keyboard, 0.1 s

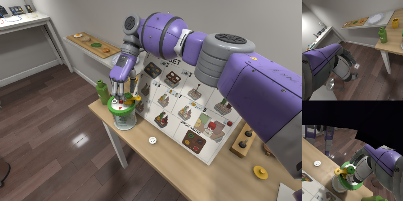R -87 344 367, 1 100 -7, -53 -5 -85, 36, tips 15 21 124, 24 72 125, 6 72 125, -10 40 65. L -401 264 208, 0 100 0, 29 0 -96, 28, tips 15 -25 124, 24 -68 125, 6 -68 125, -10 -41 66. Base. Head -12 46. Camera 1417, 0 72 70, 100 0 0

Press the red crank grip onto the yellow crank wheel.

R> x1
